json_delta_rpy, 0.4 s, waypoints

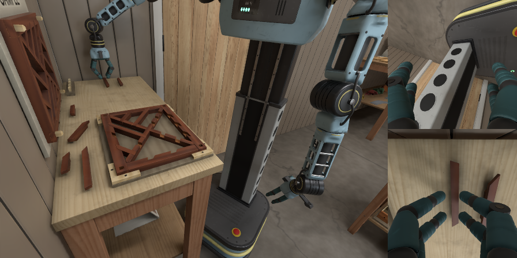R 256 -699 919, 0 0 -100, -92 40 0, 19, tips 19 -17 131, 19 18 131, -19 18 131, -19 -17 131. L 26 232 562, -51 -32 -80, 84 -37 -39, 112, tips 19 66 131, 19 -66 131, -19 -66 131, -19 66 131. Base. Camera 760 237 1220, -70 -49 -52, -60 80 6

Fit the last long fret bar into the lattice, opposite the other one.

{"right": {"position": {"x": -2.5, "y": 2.0, "z": 0.5}, "rotation": {"roll": 0.2, "pitch": 0.0, "yaw": 0.5}, "thumb": {"thumb_x": 0.0, "thumb_y": -0.8, "thumb_z": 0.0}, "index": {"index_x": 0.0, "index_y": -0.6, "index_z": -0.2}, "middle": {"middle_x": 0.0, "middle_y": 0.2, "middle_z": -0.3}, "ring": {"ring_x": 0.0, "ring_y": 0.1, "ring_z": 0.0}}, "left": {"position": {"x": -0.1, "y": -0.3, "z": 0.0}, "thumb": {"thumb_x": 0.0, "thumb_y": 0.1, "thumb_z": 0.0}, "ring": {"ring_x": 0.0, "ring_y": 0.1, "ring_z": -0.1}}}
